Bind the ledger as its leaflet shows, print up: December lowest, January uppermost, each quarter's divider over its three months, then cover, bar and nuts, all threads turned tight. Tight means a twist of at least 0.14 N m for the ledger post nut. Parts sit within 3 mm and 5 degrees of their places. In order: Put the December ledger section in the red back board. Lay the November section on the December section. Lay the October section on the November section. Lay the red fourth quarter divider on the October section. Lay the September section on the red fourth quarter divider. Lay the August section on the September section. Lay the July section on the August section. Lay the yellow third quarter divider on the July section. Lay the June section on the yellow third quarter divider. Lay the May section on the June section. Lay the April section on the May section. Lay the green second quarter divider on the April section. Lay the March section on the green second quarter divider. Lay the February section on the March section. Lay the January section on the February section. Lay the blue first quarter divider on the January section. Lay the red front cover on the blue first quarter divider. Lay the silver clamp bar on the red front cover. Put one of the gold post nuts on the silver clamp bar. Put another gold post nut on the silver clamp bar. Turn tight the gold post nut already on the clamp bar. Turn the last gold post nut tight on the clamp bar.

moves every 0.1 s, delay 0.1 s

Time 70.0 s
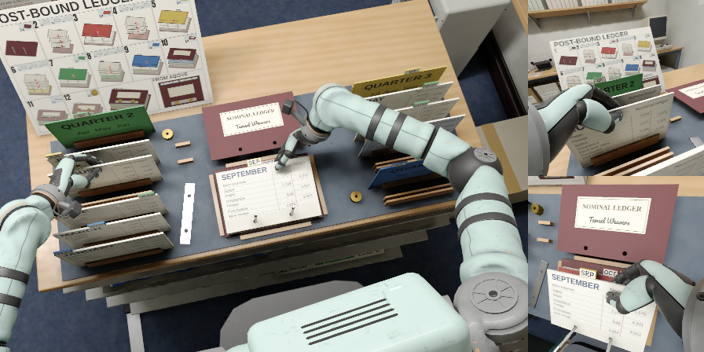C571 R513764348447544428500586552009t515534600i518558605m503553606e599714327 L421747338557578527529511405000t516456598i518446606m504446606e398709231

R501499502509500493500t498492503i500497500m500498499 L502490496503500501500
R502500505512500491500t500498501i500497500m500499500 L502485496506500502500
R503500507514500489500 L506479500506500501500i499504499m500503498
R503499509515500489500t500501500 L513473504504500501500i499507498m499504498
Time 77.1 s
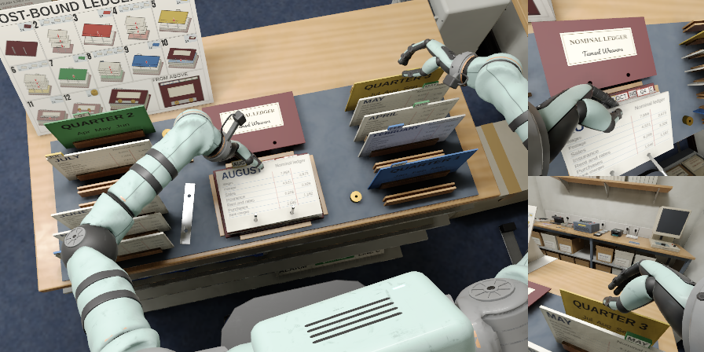C571 R580736394437578501488490599014t513526605i518553605m503553605e642704304 L504763346577544454514418445000t517454596i517444606m503448605e431715291

Lt499504501i501499500m500501500
Lt498510503
Lt498511504
Lt498512504i500500499m501501499
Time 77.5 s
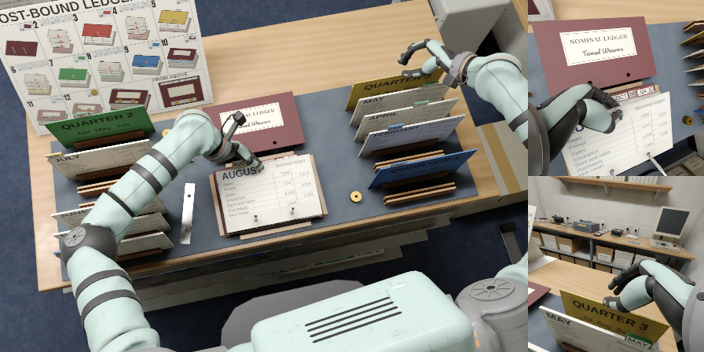C571 R580737395437578501488490599014t513526605i518553605m503553605e642704304 L504763346577544454514418445000t516457598i518443606m503447606e431715291

Lt499509502m501501498
Lt500503500
Lt500499499m500501499
Lm499501500
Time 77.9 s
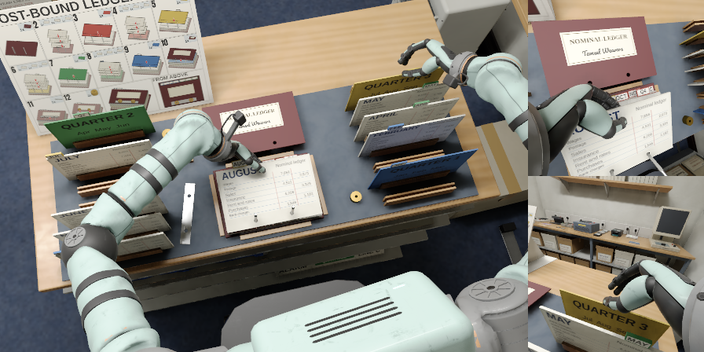C571 R580737394437578501488490599014t513526605i518553605m503553605e642704304 L504763346577544454514418445009t515467600i518443605m504448604e431715291

Lm498501501
hold
Lm499501501
Lm500501501
L499499499t498507504i500503500m501500500
L499501499503500504500t498508504i500501500m501502499
L499503500505500509500t499502502i500504499m501502498
L497502503507500512500t500492498i500507498m501504498
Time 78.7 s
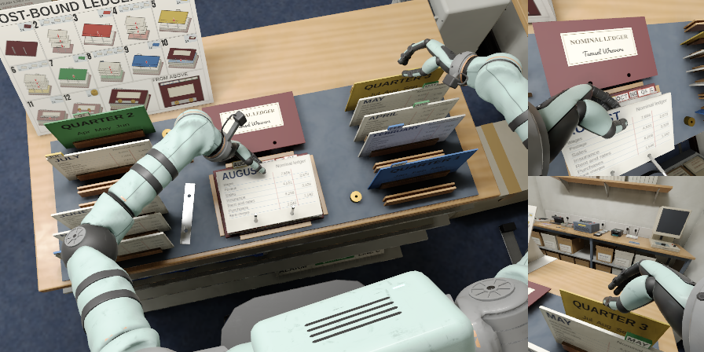C571 R580737394437578501488490599014t513526605i518553605m503553605e642704304 L504763346576547455516419444013t513472603i518444605m503448606e431714291

L496500505509500514500t501487496i499509497m501506498
L495499507510500515500
L493497507510500514500m500504499e503493506
L489488503510500509500t500496499i500504499
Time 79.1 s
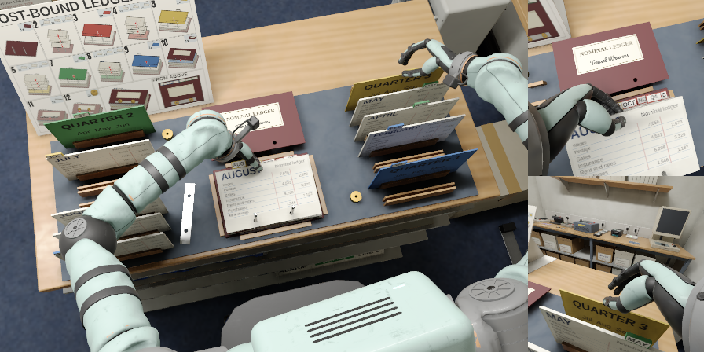C571 R580737394437578501488490599014t513526605i518553605m503553605e642704304 L502765349564567461532432435002t514466602i517450604m504453604e432710294

L483478500511500504500t500499500i500500501m500504499
L473469500510501500500t499502501i501498501m500503499
L464463500508501498500t499510503i501495502m500493501
L459462502506501497500t498509503
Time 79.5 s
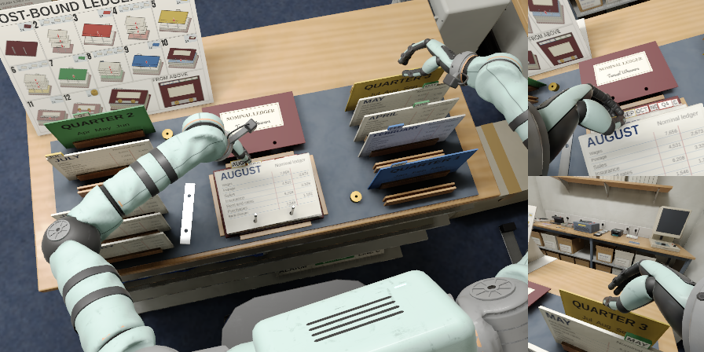C571 R580737395437578501488490599014t513526605i518553605m503553605e642704304 L494757350558577473537446425000t514466602i517452603m504454605e424706291

L459463503504502495500m500494501
L459464504504502495500t500502501m500498501
L458465504504502495500
L456468503506502496500
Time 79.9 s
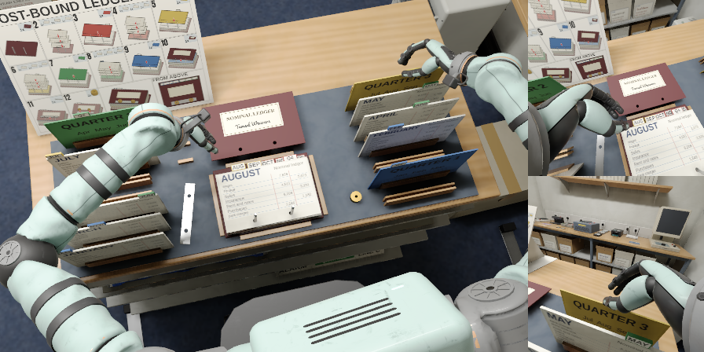C571 R580736394437578501488490599014t513526605i518553605m503553605e642704304 L476741352561576478533451420014t512474605i518448605m504447605e411697282

L454472502508502497500
L452476501512501499500
L450482499515501500500
L454490497517501501500
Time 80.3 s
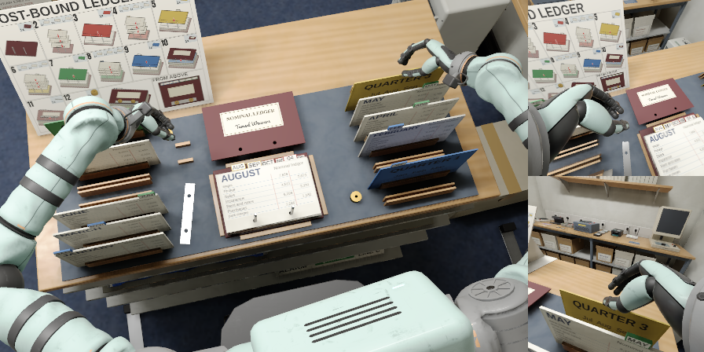C571 R580737395437578501488490599014t513526605i518553605m503553605e642704304 L456728353564576487529461413013t513473605i518448605m504447606e402692270

L458497496518500503500
L461501495519500503500
L463505495519500503500e494514468
L463510494518500503500
